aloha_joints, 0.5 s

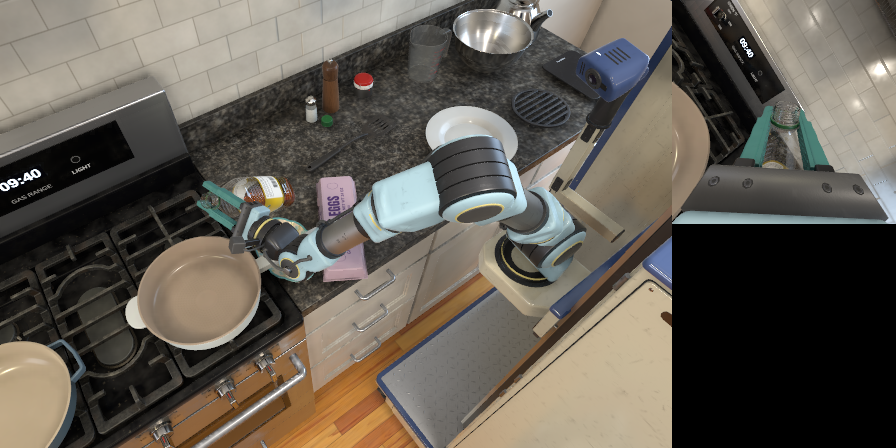R joints 6 37 -26 111 -127 58 -68, 682 -577 1174, 32 -95 3, -59 -17 79, 33. Torso joints 708. Camera 811 48 1895, -34 -47 -82, -81 58 0
[0.102, 0.648, -0.458, 1.941, -2.212, 1.008, -1.190, 0.41, 0.708]

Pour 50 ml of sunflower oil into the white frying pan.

[0.012, 0.726, -0.475, 1.898, -2.170, 0.985, -1.463, 0.00, 0.708]
